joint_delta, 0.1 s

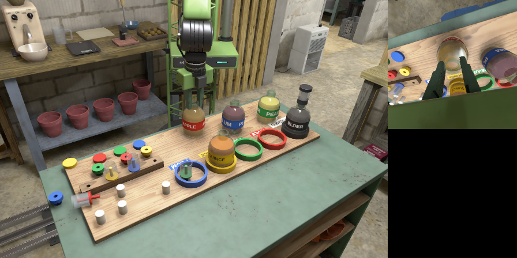R joints 5 34 113 -1 33 -32, 772 -59 118, -1 -1 -100, -47 88 0, 32. Torso joints 649. Base. Camera 1640 -140 638, -81 8 -58, 8 100 2

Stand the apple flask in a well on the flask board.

R500494499498506502468 B500500500
